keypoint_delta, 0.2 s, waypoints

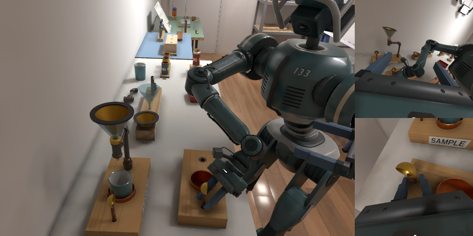R 96 602 517, -64 70 -33, -46 0 89, 30. L 293 324 453, -76 7 64, 64 -6 76, 110. Base. Camera 669, 2 53 85, 100 -3 0

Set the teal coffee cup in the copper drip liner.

R522474511500501502501501502 L500500500 B499500500
